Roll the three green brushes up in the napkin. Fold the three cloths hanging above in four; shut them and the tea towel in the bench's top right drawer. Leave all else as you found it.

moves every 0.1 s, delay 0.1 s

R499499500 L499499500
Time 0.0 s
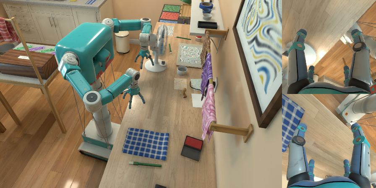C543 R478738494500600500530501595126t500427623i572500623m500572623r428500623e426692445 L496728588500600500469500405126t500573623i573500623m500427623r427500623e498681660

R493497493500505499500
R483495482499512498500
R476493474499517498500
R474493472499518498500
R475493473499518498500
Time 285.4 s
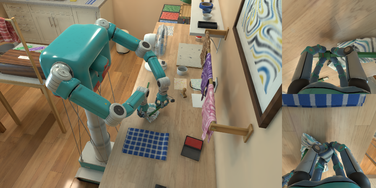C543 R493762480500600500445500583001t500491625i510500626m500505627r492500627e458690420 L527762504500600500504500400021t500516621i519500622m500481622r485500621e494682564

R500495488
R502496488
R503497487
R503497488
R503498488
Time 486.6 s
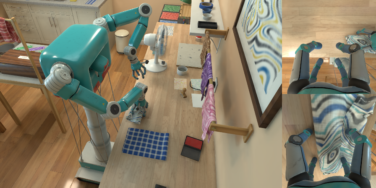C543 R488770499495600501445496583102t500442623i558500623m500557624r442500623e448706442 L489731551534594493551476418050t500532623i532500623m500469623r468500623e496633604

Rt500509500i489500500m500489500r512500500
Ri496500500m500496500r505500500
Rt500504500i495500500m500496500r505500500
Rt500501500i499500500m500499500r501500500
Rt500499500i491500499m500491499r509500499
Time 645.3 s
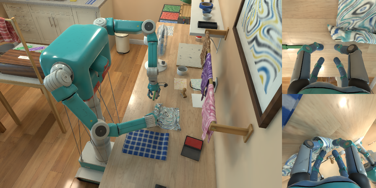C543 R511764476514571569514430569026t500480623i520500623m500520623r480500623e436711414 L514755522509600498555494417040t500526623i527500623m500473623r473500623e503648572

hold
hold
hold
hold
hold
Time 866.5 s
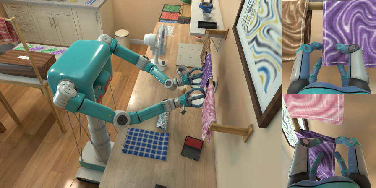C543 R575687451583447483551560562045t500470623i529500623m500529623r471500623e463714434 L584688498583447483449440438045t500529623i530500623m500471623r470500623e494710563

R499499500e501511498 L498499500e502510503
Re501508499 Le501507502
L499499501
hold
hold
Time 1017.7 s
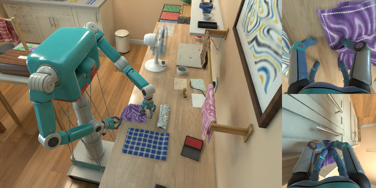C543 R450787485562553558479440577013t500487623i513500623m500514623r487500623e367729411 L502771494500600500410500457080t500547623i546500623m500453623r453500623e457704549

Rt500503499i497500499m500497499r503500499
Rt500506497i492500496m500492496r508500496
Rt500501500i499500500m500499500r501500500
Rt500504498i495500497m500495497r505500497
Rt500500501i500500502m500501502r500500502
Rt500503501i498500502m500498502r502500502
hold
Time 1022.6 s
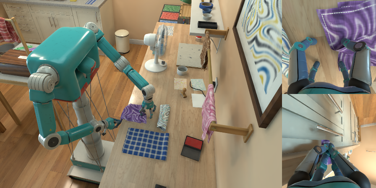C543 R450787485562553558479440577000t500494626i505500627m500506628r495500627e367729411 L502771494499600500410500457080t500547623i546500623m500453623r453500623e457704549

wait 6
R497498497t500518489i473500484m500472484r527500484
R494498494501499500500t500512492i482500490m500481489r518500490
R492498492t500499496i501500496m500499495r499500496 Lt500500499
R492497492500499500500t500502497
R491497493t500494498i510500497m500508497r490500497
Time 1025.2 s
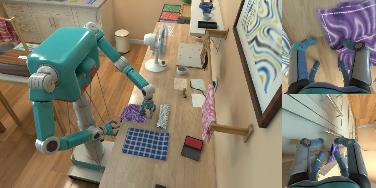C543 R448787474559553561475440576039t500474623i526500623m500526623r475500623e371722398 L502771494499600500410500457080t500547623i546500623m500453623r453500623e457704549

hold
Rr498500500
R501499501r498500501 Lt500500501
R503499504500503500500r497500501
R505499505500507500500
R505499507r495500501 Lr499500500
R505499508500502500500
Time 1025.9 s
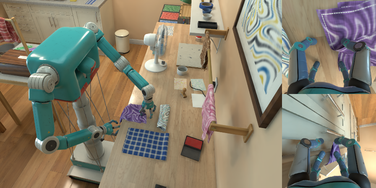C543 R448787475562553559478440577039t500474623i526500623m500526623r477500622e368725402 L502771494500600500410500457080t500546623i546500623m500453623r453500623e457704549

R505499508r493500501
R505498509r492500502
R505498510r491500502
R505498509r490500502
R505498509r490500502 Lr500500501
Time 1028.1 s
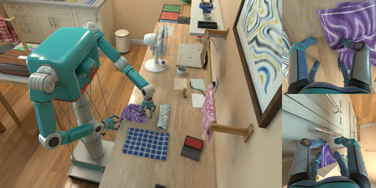C543 R449788486561553559477440577039t500474623i526500623m500526623r468500624e368729411 L502771494499600500410500457080t500547623i546500623m500453623r453500623e457704549

R499499504500496501500t500503499i495500498m500495498r508500497
R498499504500497500500t500501500i499500499m500499499r505500499
R498499504500497500500t500502500i495500499m500495499r505500499 Lt500500499
R498499504500497500500t500499501i502500501m500502501r501500501
R499499502500498500500
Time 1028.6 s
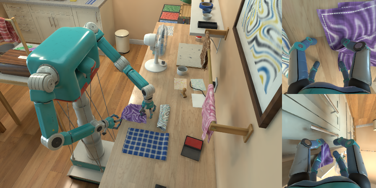C543 R449787488557553563473440575034t500476623i523500622m500523622r475500622e372728409 L502771494500600500410500457080t500547623i546500623m500453623r453500623e457704549

hold
Lt500500501
hold
Rt500501500m500499500r501500500
R501498500t500506498i492500497m500492497r508500497
R501497500t500511496i484500494m500484494r516500494
R501497500t500514494i480500491m500481491r520500491 Lr501500500
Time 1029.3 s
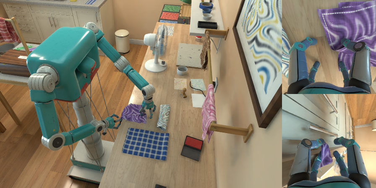C543 R448787489556553564472440575033t500476623i524500623m500523623r476500623e374728408 L502771494500600500410500457080t500547623i546500623m500453623r453500623e457704549

R502497500m500485493
R502497501t500507497i491500496m500491496r509500496e499502502
R501497501i496500500m500493498
R501497501t500503500i497500500r507500497
Rm500492497r508500497
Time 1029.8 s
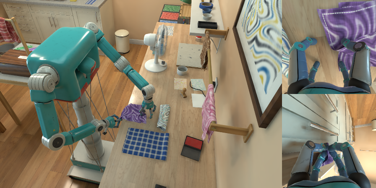C543 R449786489556553564472440575006t500491617i505500615m500510618r490500618e374728408 L502771494500600500410500457080t500547623i546500623m500453623r453500623e457704549

R502498500t500503500i496500499m500491496r509500496
R501498500t500504499m500490495r510500495 Lt500500499
R501498500i495500498m500489495r511500495
R501498499t500504498 Lr501500500
R501498499t500504498i495500497m500488494r512500494
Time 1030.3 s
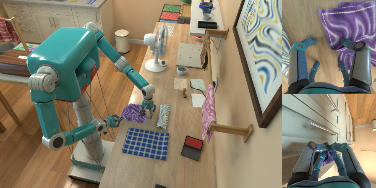C543 R450786489556553564472440575004t500492618i504500616m500510619r490500619e374728408 L502771494500600500410500457080t500546623i546500623m500453623r453500623e457704549

R501498500t500505498i495500497 Lt500500501
hold
R500497500i494500497m500487493r513500493
R500498500
Rt500505497
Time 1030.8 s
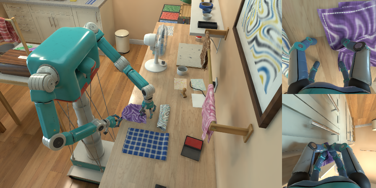C543 R451785489556553564472440575003t500493619i503500616m500509620r491500620e375728408 L502771494500600500410500457080t500547623i546500623m500453623r453500623e457704549

Rt500506497i494500497
Rm500486492r514500492
hold
Ri493500496
hold
hold
Lt500501499
hold
Rt500507496
hold
Rr515500492 Lt500499501
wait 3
Rm500485492
hold
Rr515500491
Ri492500496m500485491 Lr500499500
hold
hold
Rt500508496i492500495
Rr516500491 Lt500500499
hold
Rm500484491
hold
Rt500509495 Lt500500501
hold
Ri491500495m500484490r517500490
hold
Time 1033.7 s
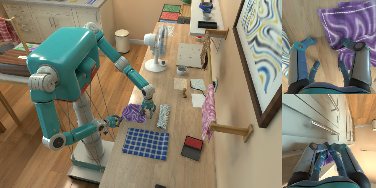C543 R451785489556553564472440575003t500493621i502500618m500509621r490500622e375728408 L502771494500600500410500457080t500547623i546500623m500453623r453500623e457704549

hold
hold
Ri491500494
hold
hold
hold
hold
hold
Lt500500499r500500501
hold
hold
hold
Lt500500501
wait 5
Lr501500500
hold
hold
hold
Lt500500499
Lr500500499
R499497500
R496494499499500500500
R492490498499500501500 Lt500500501
R491489498499500501500
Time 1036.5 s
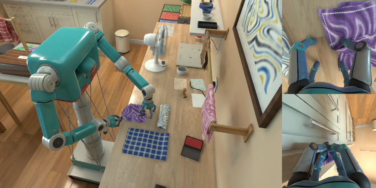C543 R450784489556553563472440575003t500492621i502500618m500509621r490500622e374728407 L502771494500600500410500457080t500547622i546500623m500453623r453500622e457704549

R491489498499500501500 Lr501499501
R492489498499500501500
R494487499499500501500
R496486499498501501500
R498485499498501502500
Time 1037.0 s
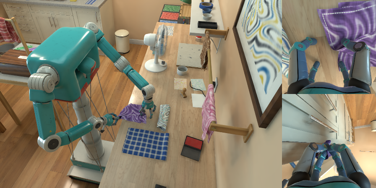C543 R446779488555556562473441576003t500492621i502500618m500509621r490500622e369727405 L502771494499600500410500457080t500547623i546500623m500453623r453500623e457704550

R499484499498501502500
R501484499498501502500
R501484499498501502500
R501484499498501502500
R500484499498501502500
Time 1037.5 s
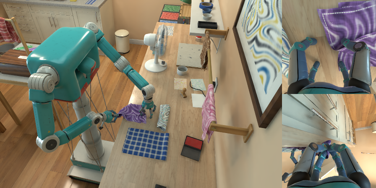C543 R446771487554560559477443579003t500492621i502500618m500509621r490500622e368726404 L502771494499600500410500457080t500547623i546500623m500453623r453500623e457704549

R501483499498501501500
R501483499498501501500
R501485499498500502500
R500491499499500501500 Lt500500499
hold
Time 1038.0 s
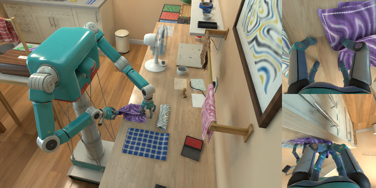C543 R446763486553564556480446581003t500492621i502500618m500509621r490500622e369726404 L502771494500600500410500457080t500547623i546500623m500453623r453500623e457704549

Lr500499500
hold
R500499501 Lt500500501
hold
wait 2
R501495500 L500491502t500495500i495500500m500505500r505500500
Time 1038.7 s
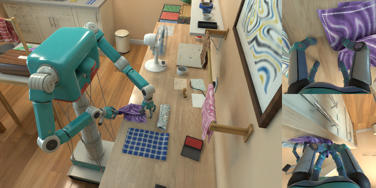C543 R446762486553564556480446582003t500492621i502500618m500509621r490500622e369726404 L502771494500600500410500457080t500547623i546500623m500453623r453500623e457704549

R502491499 L500483504
R503489498 L500479507t500499500i498500500m500502500r502500500
R504489498 L499480510499501499500t500494499i491500499m500509499r509500499e505504518
R506486498499500501500 L498482513496503494500t500496500i497500500m500503500r503500500
R508484497e510499499 L496484518492505489500t500495500i495500500m500505500r505500500
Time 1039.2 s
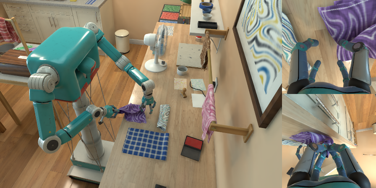C543 R448758485553564556480446582003t500492621i502500618m500509621r490500622e371725403 L502762497502600499409501458067t500541623i540500623m500460623r460500623e458706555

R509483497499500501500 L493486523490506487500t500495500i496500500m500504500r504500500
R510481497499500501500 L492486525489507487500t500495499i492500499m500507499r507500499
R510481496498500501500 L492486524489507487500t500498500i497500500m500502500r502500500
R511481495498500501500 L493487524490506487500t500496499i494500499m500505499r505500499
R511481495499500502500 L493487524490506487500t500500501i501500501m500499501r499500501
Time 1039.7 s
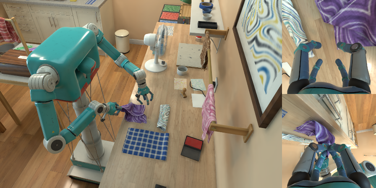C543 R453749483551567554481448583003t500492621i502500618m500509621r490500622e379724401 L499755509524595479407516467055t500535623i533500623m500466622r466500622e452717580

R510481496499500502500 L493487524489507486500m500499501r499500501
R510481496 L493487523489507486500
R511480496499500501500 L493488521490506487500
R511479496499500501500 L493489516492505489500
R511477497499500501500 L494490513493504491500
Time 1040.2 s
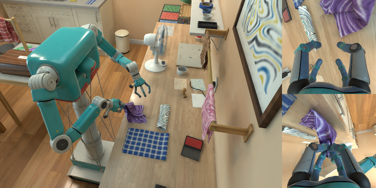C543 R460739481550569553482449584003t500492621i502500618m500509621r490500622e388720399 L496749521542581458410533473056t500535624i534500624m500465623r465500623e440722603

R510477497499500501500 L494491510494504493500
R510476497499500501500 L493491509494504493500e487497521
R511475497 L493491507494504492500
R511475497499500501500 L493492507494504492500
R511476497 L493492508494503493500
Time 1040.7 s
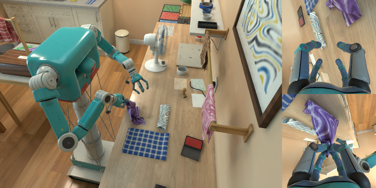C543 R466727479549571551483450585003t500492621i502500618m500509621r490500622e399715398 L493744525549568446413543475056t500535624i534500624m500465623r465500623e432721615

R511476498e518491502 L493492508494503493500
R511475497499500500500 L493492507494504492500
R510476497499500501500 L494492508494504492500
R510476497499500501500 L494491508494503493500
R511475498499500501500 L493491507494504493500
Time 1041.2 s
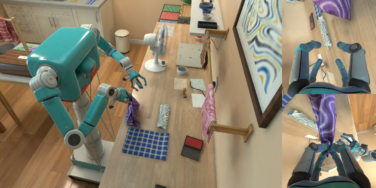C543 R472715478547572550484451586003t500492621i502500618m500509621r490500622e409709398 L490740529554555436418552475056t500535624i534500624m500465623r465500623e423720623

R511475498 L493492507494504492500
R511475497499500501500 L493492508494504492500
R510476497 L494492507494503492500
R510476497 L494493505494503493500
R509475498 L494494503496503494500
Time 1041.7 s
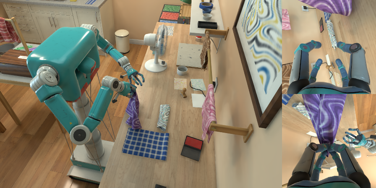C543 R478702476547574549485452587003t500492621i502500618m500509621r490500622e419701398 L486735533556540427424560474056t500535624i534500624m500465623r465500623e416716631

R508475498 L495495501497502495500
R507475499 L495496499497502496500
R507475499 L495497498497502497500
R507474498e513486505 L495498498497502497500
R507474498 L495498498497502496500
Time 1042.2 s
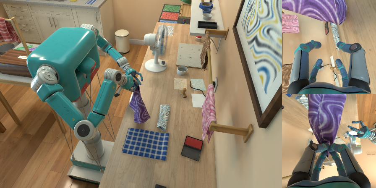C543 R482689475547574549485452587003t500492621i502500618m500509621r490500622e427692398 L484733532556531423428564474056t500535624i534500624m500465623r465500623e413715633

R507475499 L495497498497502496500
R507475499 L495497498497502496500
R506475499 L496497498497502496500
R506474499 L496497498497502496500
R507475499 L495497498497501497500
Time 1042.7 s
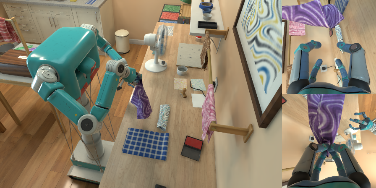C543 R486676474547574549485452587003t500492621i502500618m500509621r490500622e433684400 L482732531555522419432568473056t500535624i534500624m500465623r465500623e412715634

R506477499 L495497498497501497500
R504484499
hold
hold
hold
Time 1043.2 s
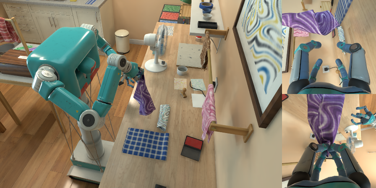C543 R489669474547574549485452587003t500492621i502500618m500509621r490500622e436677402 L480732531554518418434569471056t500535624i534500624m500465623r465500623e410715634

L499499500
hold
hold
hold
hold
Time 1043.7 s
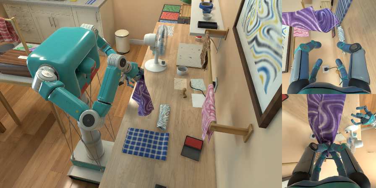C543 R489669474547574549485452587003t500492621i502500618m500509621r490500622e436677402 L480732531554518418434569471056t500535624i534500624m500465623r465500623e410715634

R499499500499500501500
hold
R499498500500500500500
hold
R499499500
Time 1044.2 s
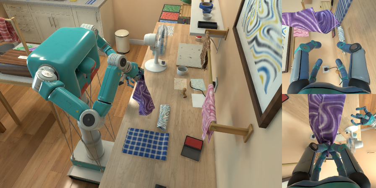C543 R489669474546574548485453587003t500492621i502500618m500509621r490500622e437677402 L480732531554518418434569471056t500535624i534500624m500465623r465500623e410715634

hold
hold
hold
hold
hold
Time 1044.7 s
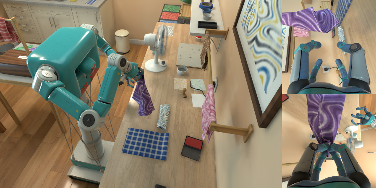C543 R489669474546574548485453587003t500492621i502500618m500509621r490500622e437677402 L480732531554518418434569471056t500535624i534500624m500465623r465500623e410715634

hold
hold
hold
hold
hold
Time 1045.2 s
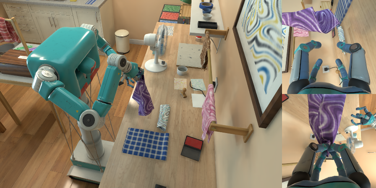C543 R489669474546574548485453587003t500492621i502500618m500509621r490500622e437677402 L480732531554518418434569471056t500535624i534500624m500465623r465500623e410715634

hold
hold
hold
hold
hold
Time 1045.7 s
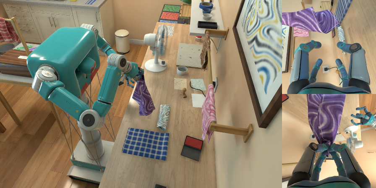C543 R489669474546574548485453587003t500492621i502500618m500509621r490500622e437677402 L480732531554518418434569471056t500535624i534500624m500465623r465500623e410715634

hold
hold
hold
hold
hold
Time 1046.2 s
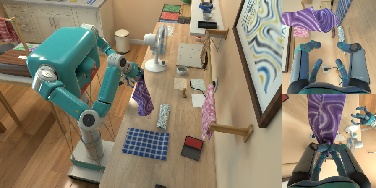C543 R489669474546574548485453587003t500492621i502500618m500509621r490500622e437677402 L480732531554518418434569471056t500535624i534500624m500465623r465500623e410715634

hold
hold
hold
hold
hold
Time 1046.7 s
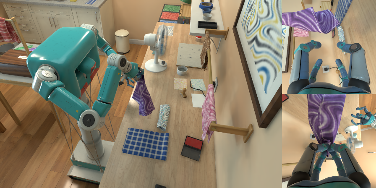C543 R489669474546574548485453587003t500492621i502500618m500509621r490500622e437677402 L480732531554518418434569471056t500535624i534500624m500465623r465500623e410715634

hold
hold
hold
hold
hold
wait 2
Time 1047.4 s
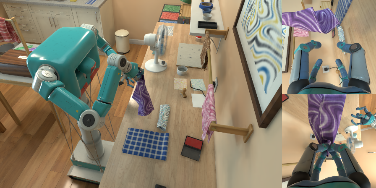C543 R489669474546574548485453587003t500492621i502500618m500509621r490500622e437677402 L480732531554518418434569471056t500535624i534500624m500465623r465500623e410715634

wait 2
R500498501502504503500 L499499497498500498500
R502498501504509506500 L498500493497499497500
R502497500505512506500 L497501492497499497500
R502497500504512506500 L497500493497499497500
R501497501504511507500 L497500493496498497500
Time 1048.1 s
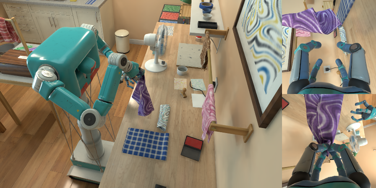C543 R489669474547575547498448585003t500492621i502500618m500509621r490500622e437677403 L480732528556513418436570468056t500535624i534500624m500465623r465500623e408718631

R502498501505511507500 L498500493496498498500
R502498501505511506500 L498501492497499497500
R502498500505512507500 L497501492497499497500
R502498500504512507500 L497501493496498498500
R501497501504511507500 L497500493496498497500
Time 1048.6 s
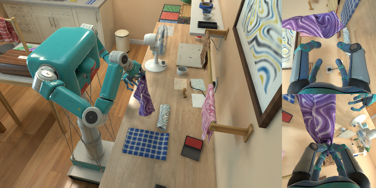C543 R491668474547577543522442578003t500492621i502500618m500509621r490500622e439676405 L479733524558505419441571462056t500535624i534500624m500465623r465500623e404723625

R501497501504511506500 L497500492497499497500
R502497501505511506500 L498500492497499497500
R502498500505511507500m500484490 L498500492497499497500
R502498500505512507500 L497501492497499498500
R502497501504512506500e502491499 L497501493496499498500
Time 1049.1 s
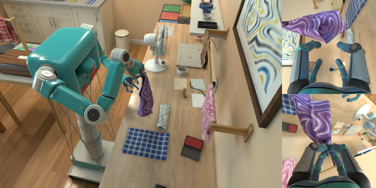C543 R492667474546579540545440566003t500492621i502500618m500509621r490500622e441675408 L478733520561497421446572456056t500535624i534500624m500465623r465500623e400727618

R502497501504511506500 L496500492496498497500
R502497500505512506500 L496500491497498497500
R501498500505512506500 L496500491497499497500
R502498501505512505500e501493499 L496501491496499497500
R502498501505513505500e499489493 L495500490496498497500
